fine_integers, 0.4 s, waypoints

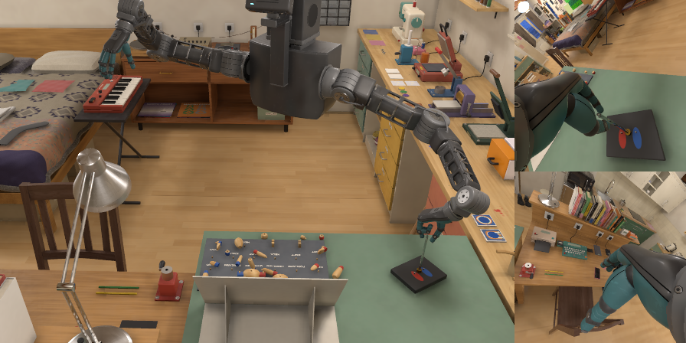R 477 -434 609, 0 0 -100, 100 0 0, 96, tips 15 -12 123, 21 106 124, 4 106 125, -13 107 122. L 272 661 176, 2 0 -100, 12 99 0, 9, tips 15 -30 125, 15 -64 125, 6 -44 68, -10 -41 62. Base. Camera 1622 820 1186, -73 -44 -52, -52 86 0
47705,-43353,60939,-22209,-22209,-20,9600,1496,-1204,12306,2111,10565,12424,395,10633,12532,-1254,10669,12163,27183,66064,17558,1803,31139,52,891,1517,-3019,12500,1535,-6391,12547,622,-4429,6836,-976,-4052,6156,0,0,0

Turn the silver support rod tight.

47696,-43354,60932,-22207,-22205,-6,9600,1492,-1200,12307,2112,10562,12425,393,10631,12533,-1256,10666,12164,27096,66096,17528,-11831,28936,-127,773,1524,-3020,12448,1526,-6263,12546,625,-4433,7234,-978,-4040,6517,-3,2,2
